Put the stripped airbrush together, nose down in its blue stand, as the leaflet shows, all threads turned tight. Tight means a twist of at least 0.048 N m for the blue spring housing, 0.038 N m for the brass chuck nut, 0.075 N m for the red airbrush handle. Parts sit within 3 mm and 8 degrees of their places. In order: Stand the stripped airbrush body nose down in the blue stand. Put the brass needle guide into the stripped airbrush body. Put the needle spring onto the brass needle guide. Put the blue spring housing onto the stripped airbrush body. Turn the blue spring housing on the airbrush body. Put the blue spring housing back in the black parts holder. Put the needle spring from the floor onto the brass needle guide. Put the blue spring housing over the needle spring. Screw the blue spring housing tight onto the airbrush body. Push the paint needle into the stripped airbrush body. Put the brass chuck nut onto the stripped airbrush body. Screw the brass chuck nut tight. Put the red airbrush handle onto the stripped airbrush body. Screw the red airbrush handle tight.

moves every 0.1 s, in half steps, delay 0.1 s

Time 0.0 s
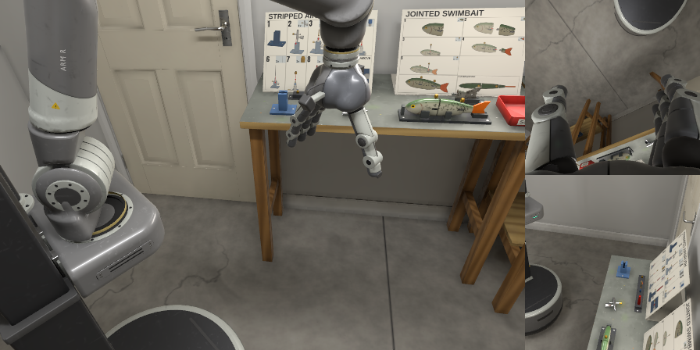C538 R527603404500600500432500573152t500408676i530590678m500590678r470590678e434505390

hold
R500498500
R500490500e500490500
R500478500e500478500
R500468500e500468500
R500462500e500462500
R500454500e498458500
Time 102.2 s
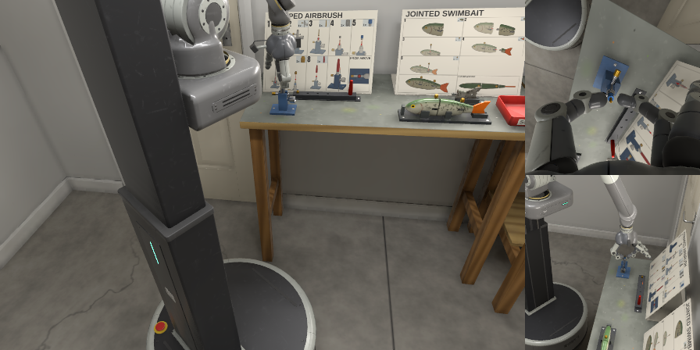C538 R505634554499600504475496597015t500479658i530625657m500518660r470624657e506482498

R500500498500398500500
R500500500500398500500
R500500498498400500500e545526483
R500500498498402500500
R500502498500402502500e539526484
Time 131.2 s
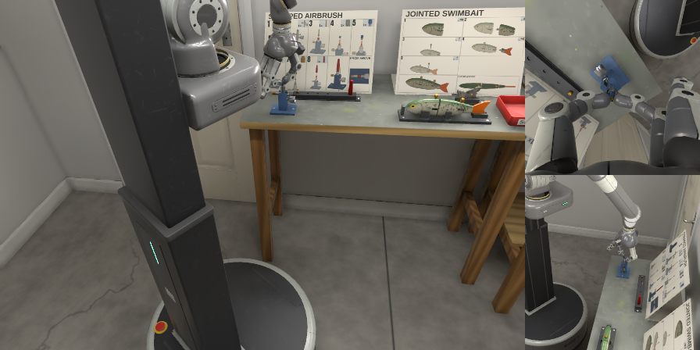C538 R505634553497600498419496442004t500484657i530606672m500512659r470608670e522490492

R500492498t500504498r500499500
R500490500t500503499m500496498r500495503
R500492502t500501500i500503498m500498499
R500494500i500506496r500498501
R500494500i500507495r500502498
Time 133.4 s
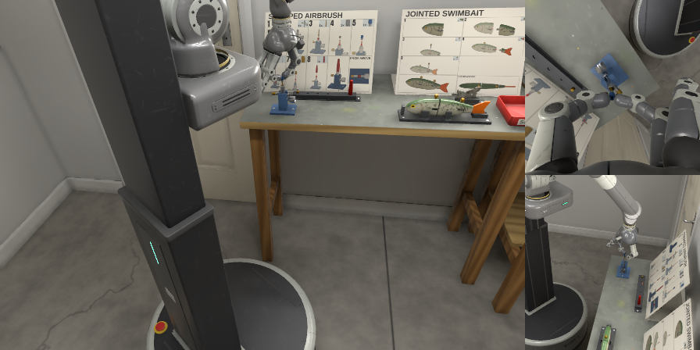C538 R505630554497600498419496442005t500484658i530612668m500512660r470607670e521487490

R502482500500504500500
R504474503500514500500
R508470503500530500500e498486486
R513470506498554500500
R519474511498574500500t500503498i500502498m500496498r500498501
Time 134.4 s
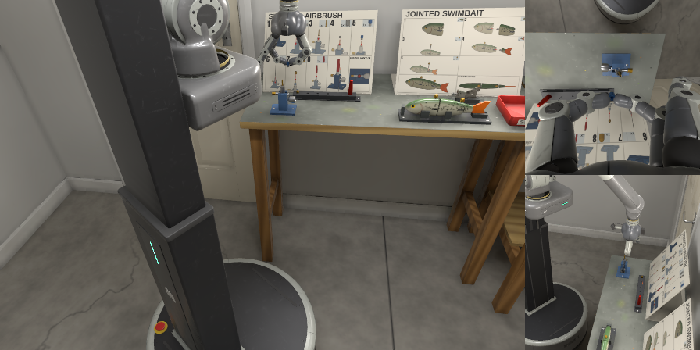C538 R512618558496600500406496533004t500484657i530606671m500512659r470601674e515479487

R522480514498596500500
R524480512500596500500t500505498i500499500r500497501
R524480512500596500500
R524482512500596500500i500499501r500499501
R522486514500596502500t500504498i500495503
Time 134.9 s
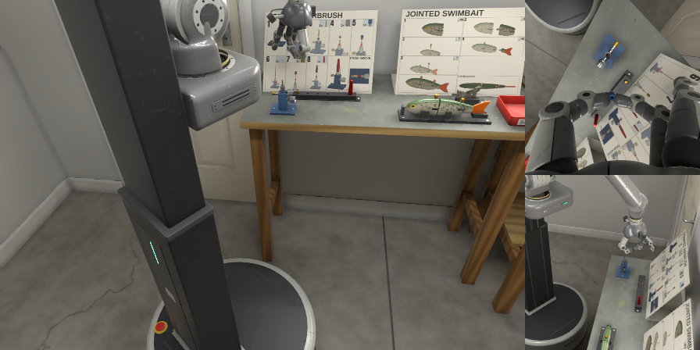C538 R519612561497600503470496595004t500485657i530607670m500512660r470595676e508475489

R522494514500596502500
R524500514500596500500i500498501m500493496
R524504514502596500500i500498501
R522508514502598500500
R524510514500596500500
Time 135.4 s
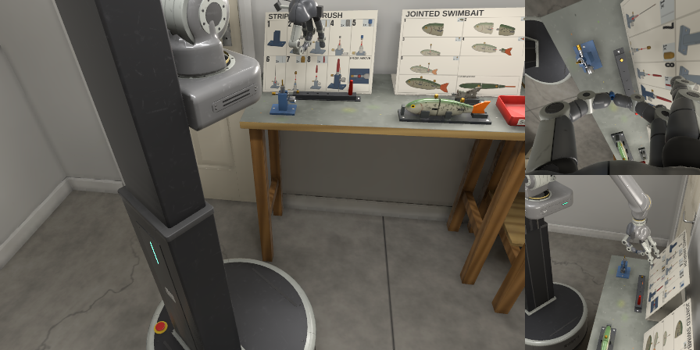C538 R525611565499600505560496580003t500485657i530603673m500512660r470595676e501474494

R524512514500596500500i500498501
R522512514502596500500
R522510514502596498500e478514527
R522510514502596498500i500498501e475518530
R524512512502596498500e470520534
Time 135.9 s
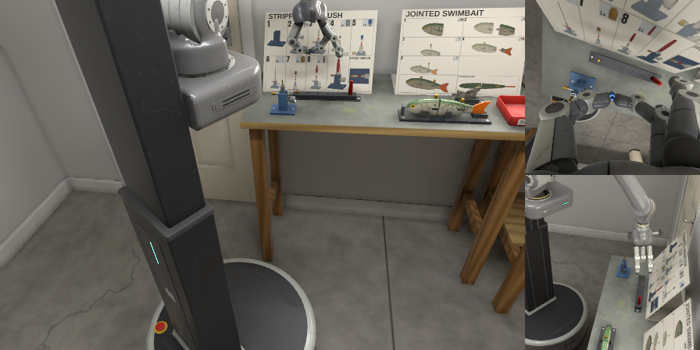C538 R532614569503600504600497499003t500485657i530601674m500512660r470595676e494478502

R522512514502594498500e472524534
R520516513502588498500
R517530511500568498500
R513544508500548498500
R508560503500526500500
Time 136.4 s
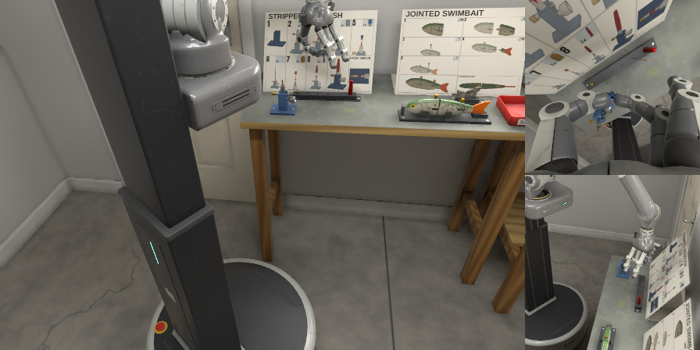C538 R538619573506600501566497425003t500485657i530600675m500512660r470595676e488486512

R502568500502510500500
R500574500
R500574500
R500568498
R500556498
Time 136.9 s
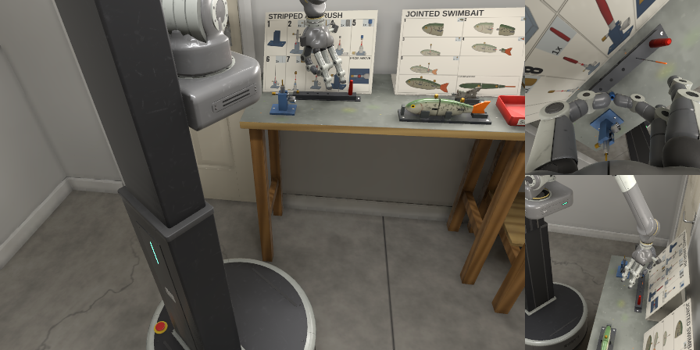C538 R538638573506600500556497417003t500485657i530600675m500512660r470595676e490499519

R500540498
R500526500t500503499i500498500m500494497
R500516500t500502499i500499500m500496498r500501499
R500510500t500501499i500502499m500497498r500506497
R500506500i500505497r500508496
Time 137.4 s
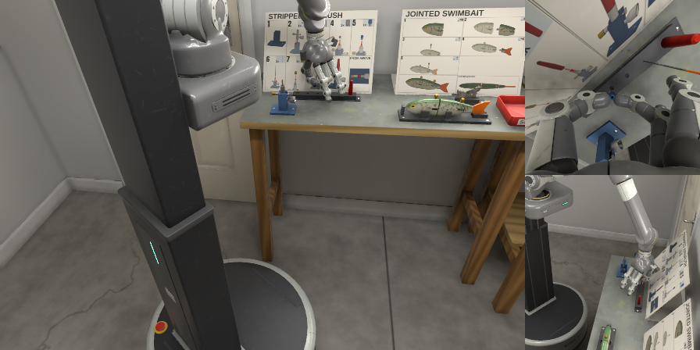C538 R539649573506600501556497417004t500485658i530598675m500512660r470595676e492506522

Rt500502499i500506497r500509496
Ri500505497r500506497
hold
R500500500500502500500i500503498r500502498
hold
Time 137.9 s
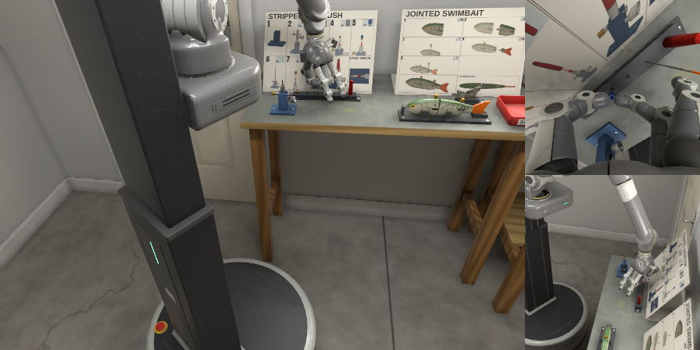C538 R539649573507600501556497417005t500484658i530605671m500512660r470605671e492506522

hold
hold
hold
R500504500498500498500
R500508500
R500510500498500500500
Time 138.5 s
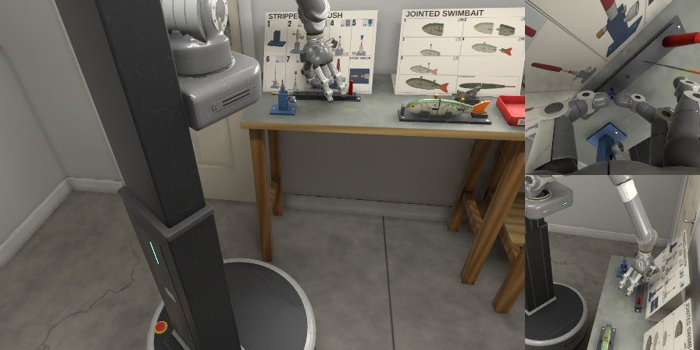C538 R539650573507600500555496417005t500484658i530607670m500512660r470606670e492507523

R500510498498500500500
R500512498498500498500
R500510500
R500508500
R500506500
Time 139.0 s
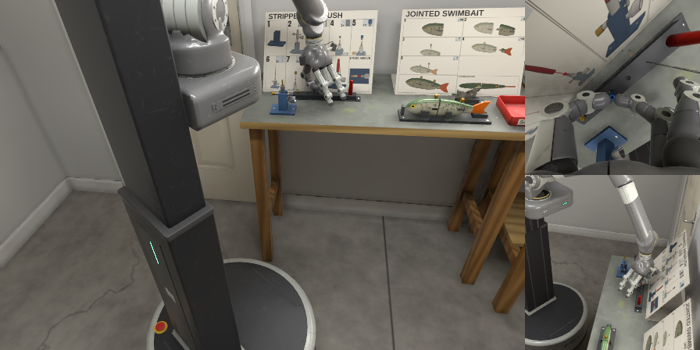C538 R539653573508600499555494417005t500484658i530607670m500512660r470606670e491510524

R500504500
R500504500
hold
hold
R500500500
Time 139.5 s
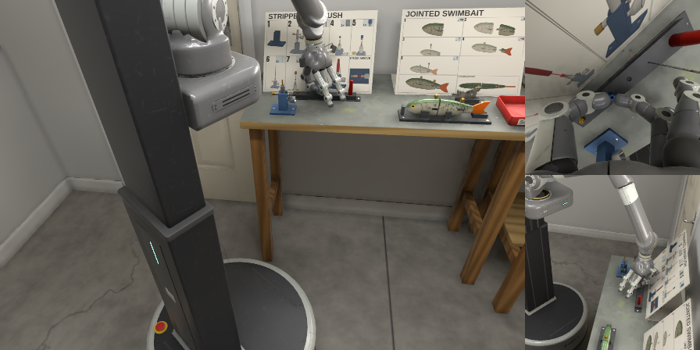C538 R539654573508600499555494417005t500484658i530607670m500512660r470606670e491511524

hold
hold
Rt500501499m500498499
Rt500500499m500499500
Rt500498500m500501500
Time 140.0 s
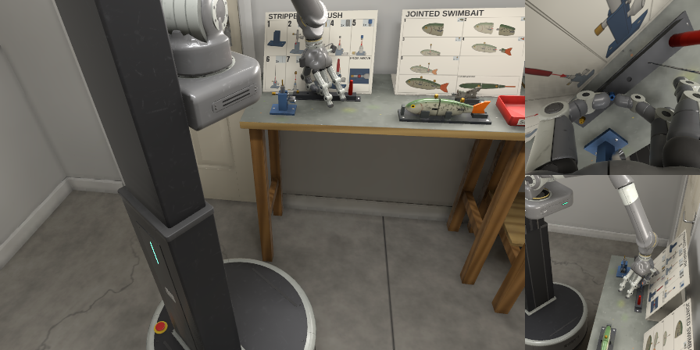C538 R539654573508600499555494417005t500484658i530607670m500512660r470606670e491511524

Rt500497500m500503500
Rt500496500m500504500
Rt500495500i500505497m500506500r500505497
Ri500511492r500511493
Rt500498500i500513491r500512492
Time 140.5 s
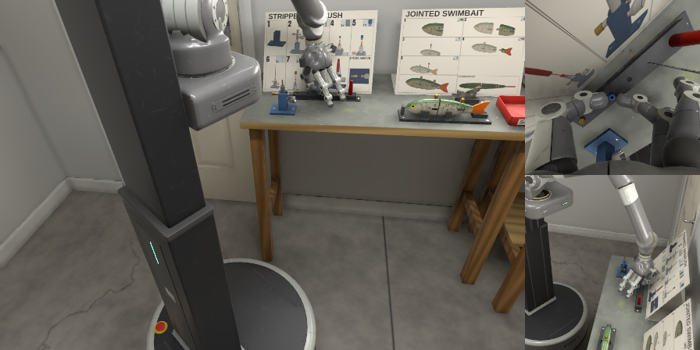C538 R539654573508600499555494417013t500480658i530608669m500517660r470607669e491511524

Ri500511491r500511492
Ri500508494m500501500r500508494
R500496500r500505495
R500490500
R500478500r500501499
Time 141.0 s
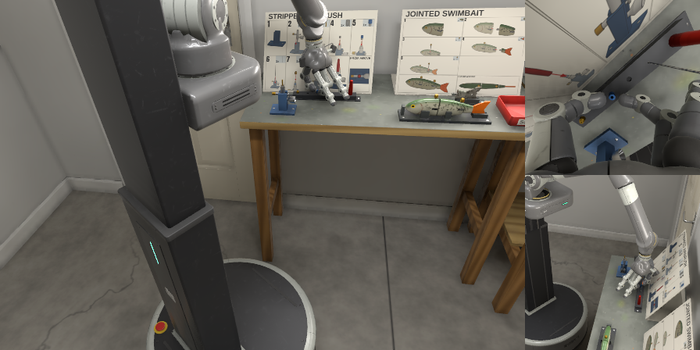C538 R539654573508600499555494417019t500478658i530624657m500520660r470624658e491510524

R500466498r500503497
R501452496i500500499r500503497
R499440492r500505496
R496424487i500502498
R491412480i500503497r500505496
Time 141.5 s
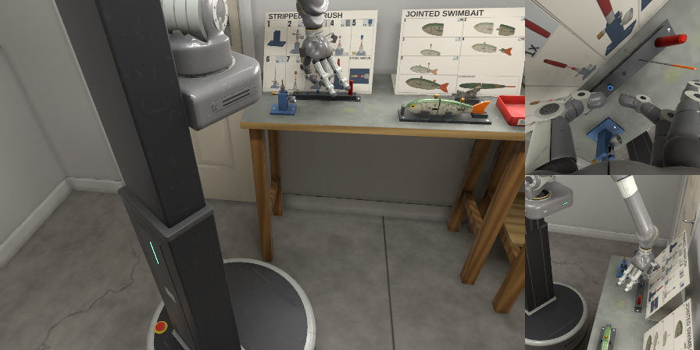C538 R539643572509600499555495417019t500478658i530621660m500520660r470620661e489502521

R482412475498496502500i500503497r500503497
R468420473497492504500i500505496e482430459
R445430475499484506500i500503497
R421440475499476506500
R398450478497472508500i500504496
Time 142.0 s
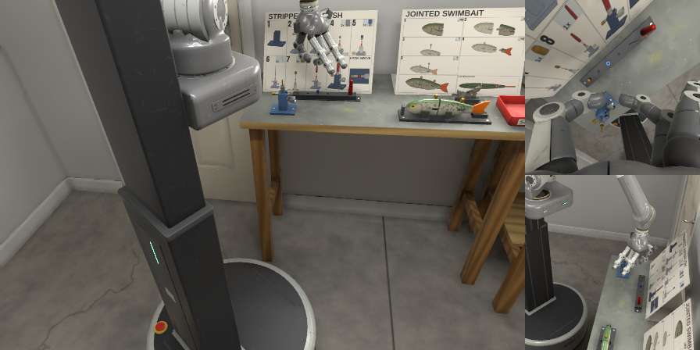C538 R531621566507600500561496421019t500478658i530622660m500520660r470625657e483482510

R389458485497470508500
R386472494497468508500i500505496
R382488506497468506500i500505496
R380500516497468504500
R381508524500468502500i500501499
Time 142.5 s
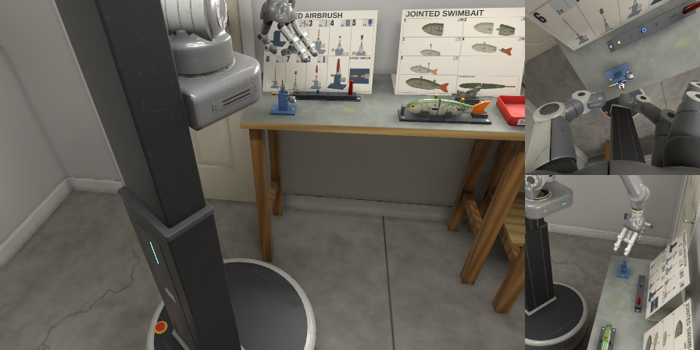C538 R501611563501600500581499442019t500478658i530624658m500520660r470625656e472470502

R380512530500468502500i500501499
R380514530500468502500
R380516532500468502500
R384518532500468500500
R389520539500470500500
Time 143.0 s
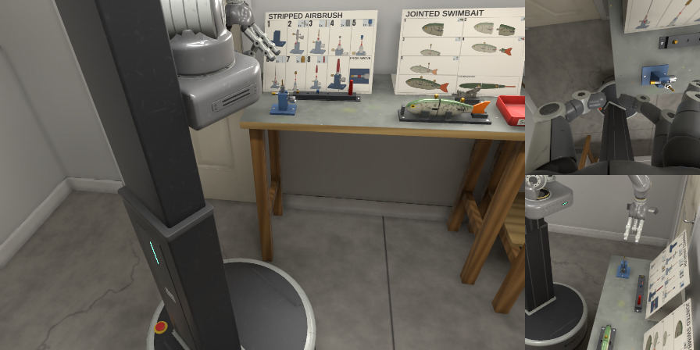C538 R467614571500600500595500469019t500478658i530623658m500520660r470625656e459472505

R396526544500474500500
R405530552502476500500
R411532553502476502500
R416532556500478502500e474556538
R414534559500478500500e470564538
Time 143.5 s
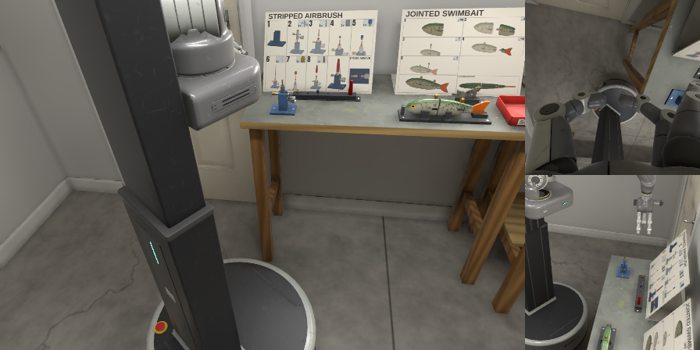C538 R439622584501600500600499495019t500478658i530623658m500520660r470625656e447483514

R411536561502476500500
R410536559502476502500
R419532554502478502500
R430528548502482500500
R448522534502488500500
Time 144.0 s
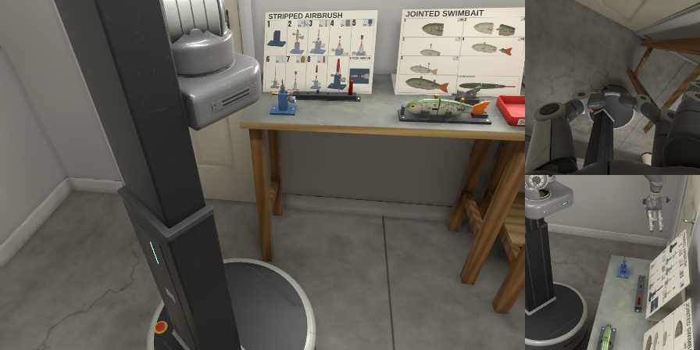C538 R415631600501600499599500517019t500478658i530623658m500520660r470625656e437504524

R473512520504494501500
R491502509504496503500
R497500504
hold
hold
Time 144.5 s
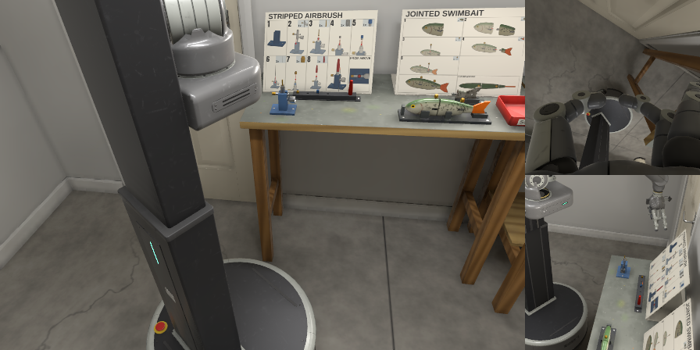C538 R407634606500600500597500524019t500478658i530623658m500520660r470625656e433512526

hold
hold
hold
hold
R500500500
R500504500e498508500
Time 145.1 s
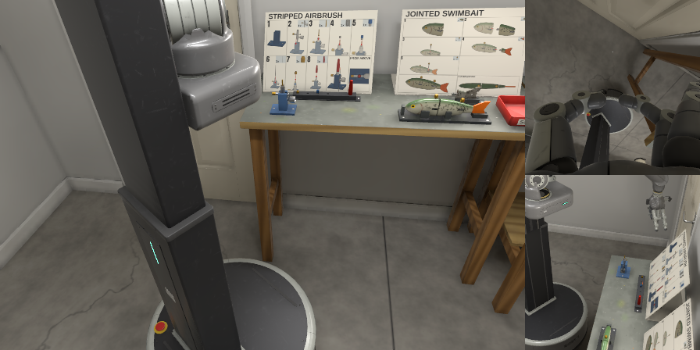C538 R407635606500600500597500524019t500478658i530623658m500520660r470625656e433512526

R500512500e498514500
R500520498e500520500
R500524498e500526500
R500530500e500532500
R500536500e500538502
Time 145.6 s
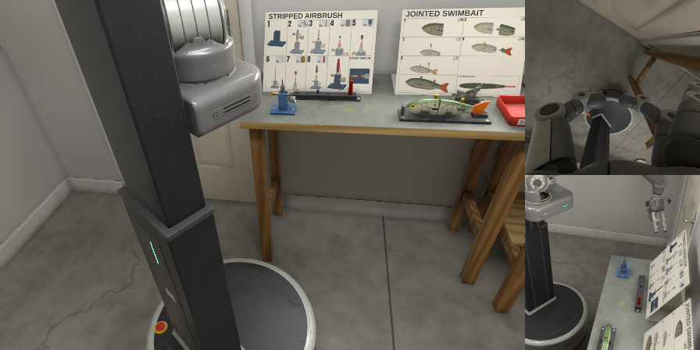C538 R407639606500600500597500524019t500478658i530623658m500520660r470625656e433517526

R500544500e500544502
R500548500e500548502
R500550500e500550502
R500550498e500550502
R502546500e500546502
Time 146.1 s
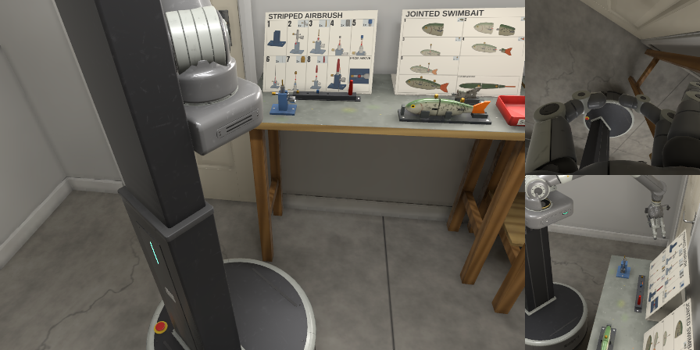C538 R407651606500600500597500524019t500478658i530623658m500520660r470625656e433529526

R502542500e500544500
R500542500e500544500
R500544498e500544500
R500546498e500546500
R500544500e500546500
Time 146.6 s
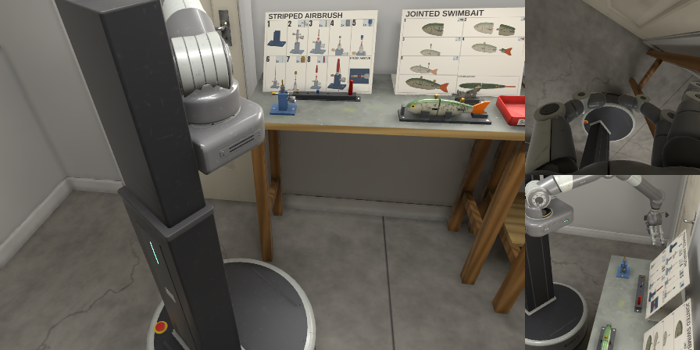C538 R407664606500600500597500524019t500478658i530623658m500520660r470625656e433542527

R500544500e500546500
R500544500e500546500
R500544500e500546500
R500542500e500544500
R500542498e500544500
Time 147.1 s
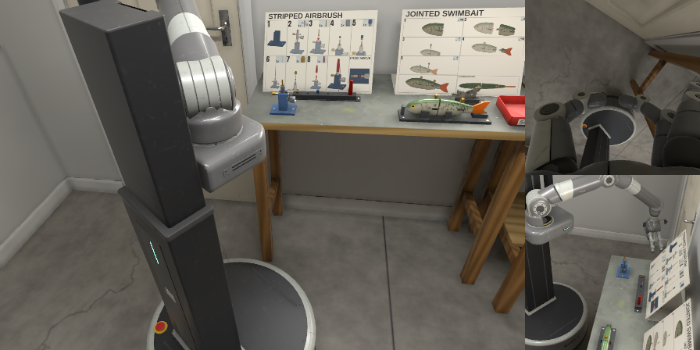C538 R407677606500600500597500524019t500478658i530623658m500520660r470625656e433554527

R500544498e500544500
R500546500e500546502
R502542500e500544502
R502542500e500544500
R500542498e500544500
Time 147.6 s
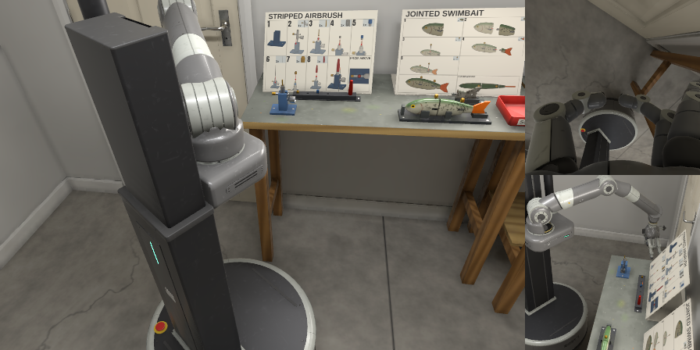C538 R407689606500600500597500524019t500478658i530623658m500520660r470625656e433566527

R500542500e500544500
R500542500e500544500
R500544500e500546500
R500546500e500548502
R500544500e500546500
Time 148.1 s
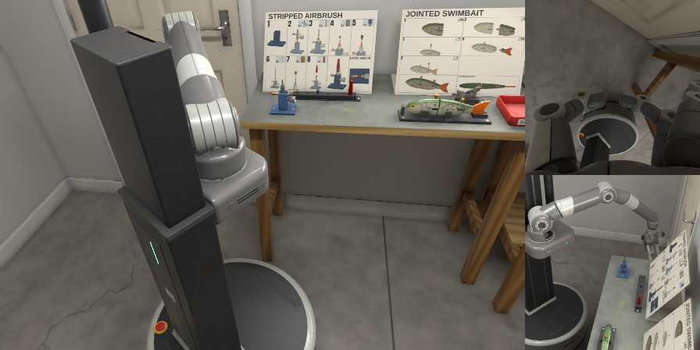C538 R407701606500600500597500524019t500478658i530623658m500520660r470625656e433579526

R500542498e500544500
R500544498e500544500
R500544500e500546500
R500546500e500548502
R500544500e500546500
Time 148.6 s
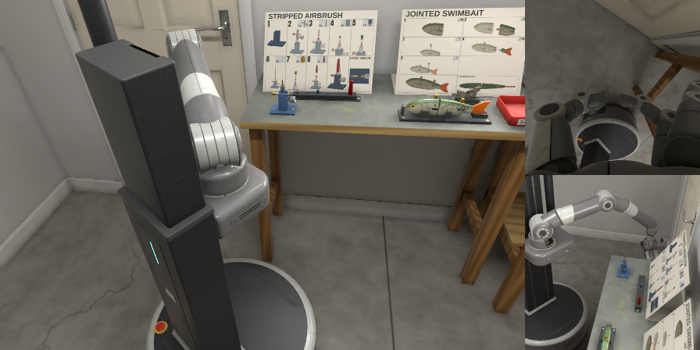C538 R407714606500600500597500524019t500478658i530623658m500520660r470625656e433591526

R500544500e500546500
R500544500e500546500
R500544500e500546500
R502542500e500544500
R502536498e500540498
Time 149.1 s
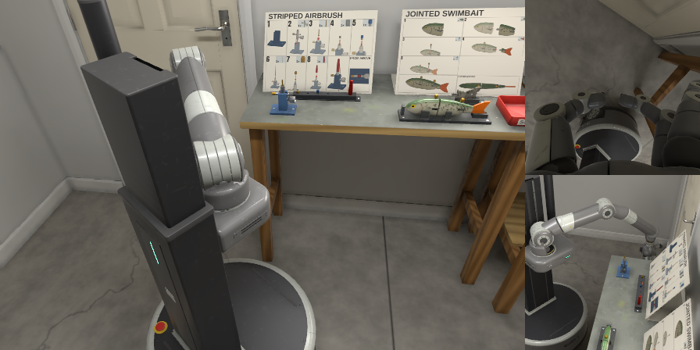C538 R407726606500600500597500524019t500478658i530623658m500520660r470625656e433604527

R500530498e500534498
R498522500e500526500
R500516500e499520504
R500510500
hold
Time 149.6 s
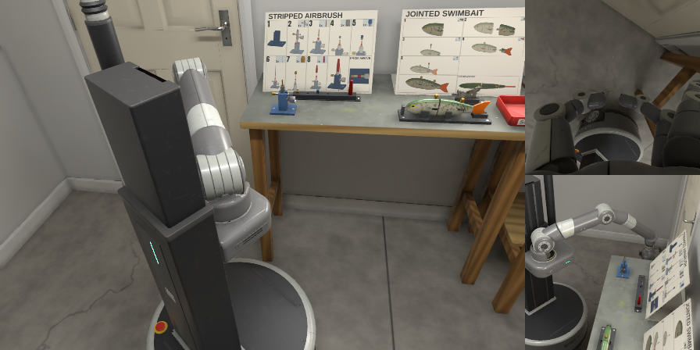C538 R407734606500600500597500524019t500478658i530623658m500520660r470625656e433612526

R500502500
hold
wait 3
R500504500e500506500
R500510500e500512500
R500516498e500518500
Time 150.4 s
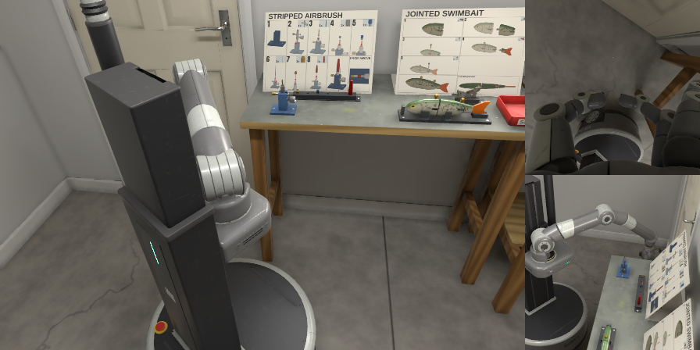C538 R407735606500600500597500524019t500478658i530623658m500520660r470625656e433613526

R500520498e500522500
R500528500e498530500
R500534500e498536502
R500540500e500542502
R500544500e500546502
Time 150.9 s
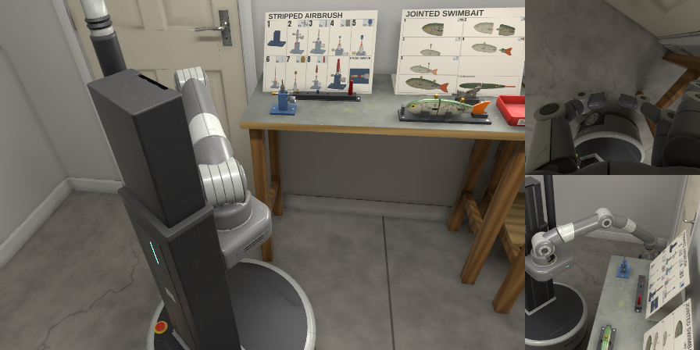C538 R407742606500600500597500524019t500478658i530623658m500520660r470625656e433620526

R500552500e500550502
R500556500e499552504
R502548500e500546502
R502542500e500542500
R500542498e500544500
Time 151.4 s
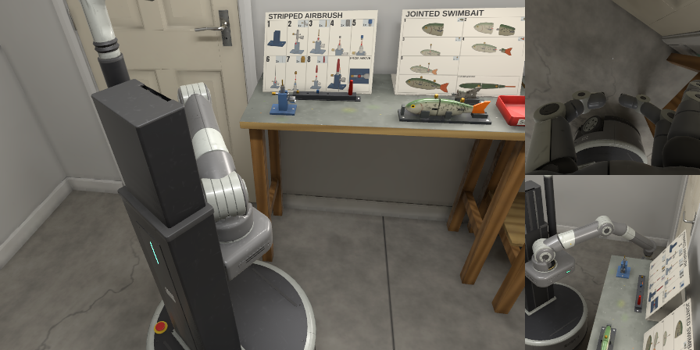C538 R407756606500600500597500524019t500478658i530623658m500520660r470625656e433633527

R500544498e500544500
R500542500e500544500
R500544500e500546502
R500546500e500548502
R500544500e500546502
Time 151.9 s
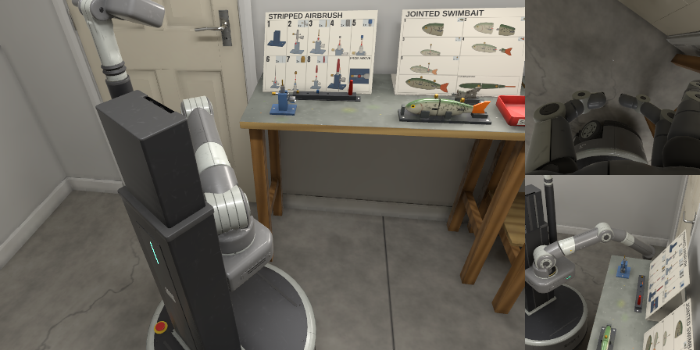C538 R407768606500600500597500524019t500478658i530623658m500520660r470625656e433645526

R500540500e500544500
R500542500e500544500
R500544500e500546500
R500546500e500546502
R500542500e500544500
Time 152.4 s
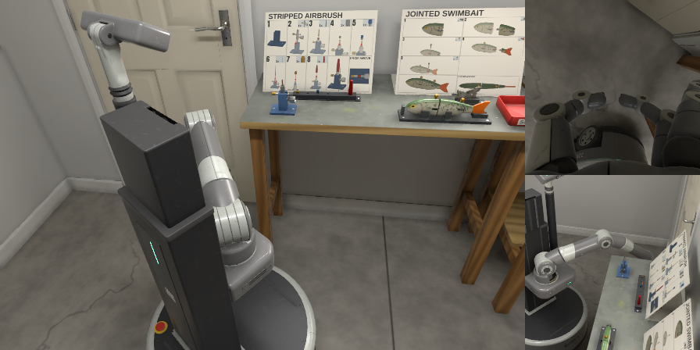C538 R407780606500600500597500524019t500478658i530623658m500520660r470625656e433658527

R500544500e500544500
R500542498e500544500
R500542498e500544500
R500542500e500546500
R500544500e500546502
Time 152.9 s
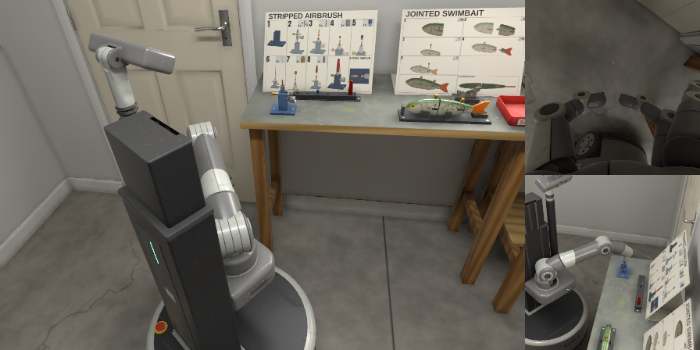C538 R407792606500600500597500524019t500478658i530623658m500520660r470625656e433670526

R500544500e500546500
R500544500e500546500
R500546500e500548502
R500546500e500546500
R502546500e500546500
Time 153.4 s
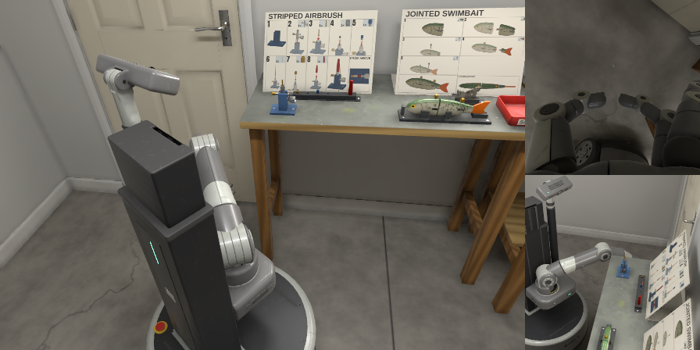C538 R407805606500600500597500524019t500478658i530623658m500520660r470625656e433682527

R500542500e500544500
R500544500e500546500
R500542500e500544500
R500544500e500544500
R500542500e500544500
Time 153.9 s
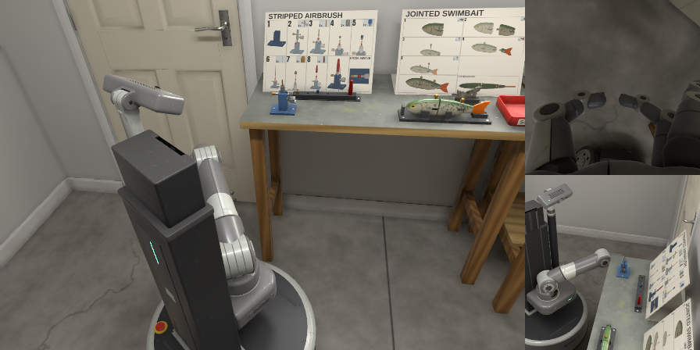C538 R407817606500600500597500524019t500478658i530623658m500520660r470625656e433695527

R500544500e500546500
R500544500e500544500
R500540498e500542500
R500534498e500538498
R500526500e500532498
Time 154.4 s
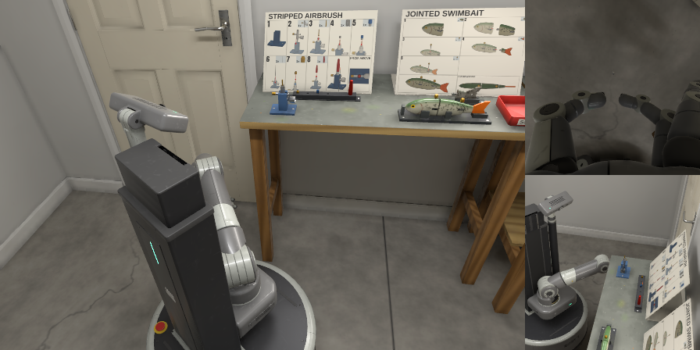C538 R407829606500600500597500524019t500478658i530623658m500520660r470625656e433707526

R500520500e502524502
R500514500e500516502
R500510500
hold
hold
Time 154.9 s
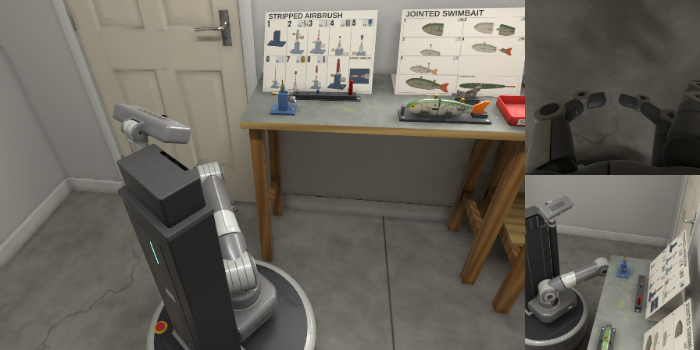C538 R407834606500600500597500524019t500478658i530623658m500520660r470625656e433712526

hold
R502506500500510500500t500502500m500498500
R502514500500524500500i500500499m500497499r500498502
R500528500500546500500i500501498m500498500r500500501
R500540500500566500500i500501499m500498499r500498501
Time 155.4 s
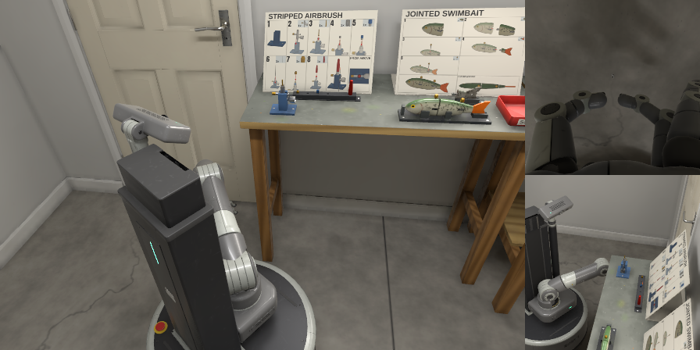C538 R407837606500600500599500510016t500479658i530621660m500518660r470624657e433713526

R502550498498578500500t500499500i500504496m500500501r500500499
R504550501500584500500t500501500r500501499
R502550498500580500500r500505496
R502546500500570500500t500501500i500503497
R502538500502550500500i500503497r500503497
